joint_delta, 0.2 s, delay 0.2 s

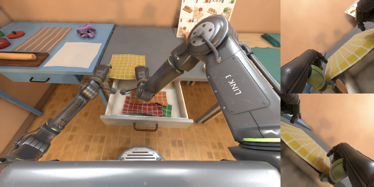R joints 105 -6 -146 100 -164 80 -38, 572 6 849, 67 -2 -74, 74 12 67, 37, tips 15 11 125, 15 83 126, 6 43 74, -10 40 66, -21 39 60. L joints 21 38 -34 111 -10 -41 48, 580 195 851, 67 -3 -74, -73 17 -66, 38, tips 15 -10 124, 15 -83 125, 6 -44 74, -10 -41 66, -21 -39 60. Torso joints 349. Base. Head 0 54. Camera 95 2 1308, 58 0 -82, 0 -100 0

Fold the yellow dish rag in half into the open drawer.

R505502502504502499498501t500500500i500500500m500500500r500499500l500500500 L510509492506505492507501i500500500r500500500l500501500 B500500500 E501500
